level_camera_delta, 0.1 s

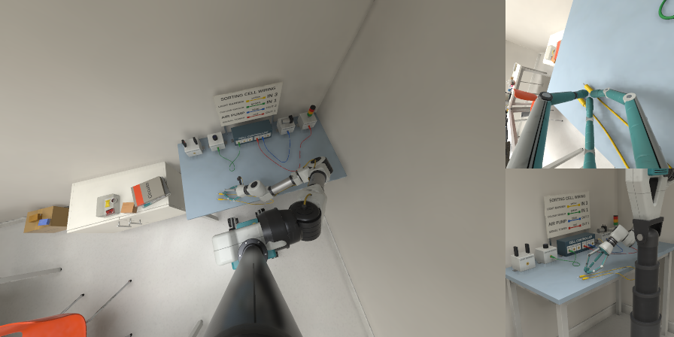R -195 1147 258, -76 65 4, 65 76 -4, 5, tips 0 -10 198, 7 4 198, -8 4 198. Base. Camera 1179, 0 93 36, 100 0 0

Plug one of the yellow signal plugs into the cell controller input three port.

R486519501500499500510t500496502i505503502m495503502 B500500500
